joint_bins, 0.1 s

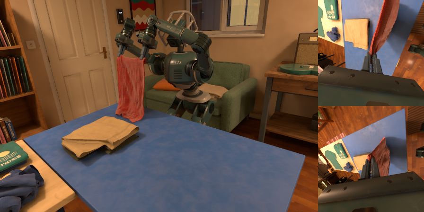R joints 132 37 -84 98 -77 102 -27, 440 -147 1144, 47 0 -88, -88 -1 -47, 4. L joints 131 27 -82 94 102 -103 -21, 440 86 1143, 47 1 -88, -88 0 -47, 5. Torso joints 244. Base. Camera 1145 987 1311, -62 -69 -37, -73 68 -6

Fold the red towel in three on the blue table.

128 128 128 128 128 128 128 0 128 128 128 128 128 128 128 16 128 128 128 128
